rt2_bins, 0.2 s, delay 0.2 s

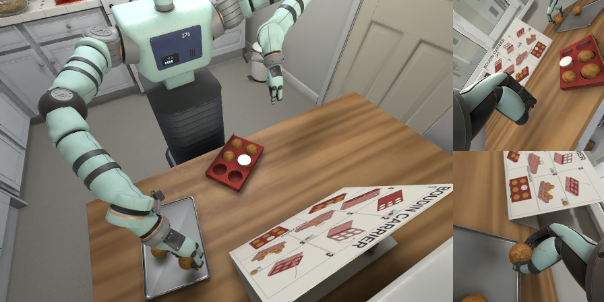R 732 -263 68, 16 -14 -98, 76 65 3, 35, tips 13 11 105, 17 60 105, 3 59 105. L 454 195 163, 13 1 -99, -94 33 -12, 0, tips 17 -37 68, 15 -39 104, 6 -36 62. Base. Camera 890 -211 629, -56 27 -78, 49 87 -5

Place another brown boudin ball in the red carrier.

0 106 158 130 129 128 147 193 128 130 127 128 127 127 129 127 128 128 128 128 128 128 128 255 128 128 128 128 128 128 128 128 128 128 128 128
